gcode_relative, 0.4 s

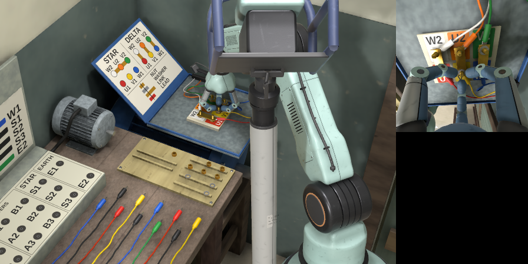R 558 32 29, 2 1 -100, 11 -99 -1, 18, tips 0 -17 132, 14 8 133, -15 8 132. Base. Camera -847 685 1344, 68 -28 -67, -37 -93 2

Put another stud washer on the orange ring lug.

G91 G1 X-0.5 Y-0.2 Z3.0 A0.0 B0.0 C0.0 S22.3
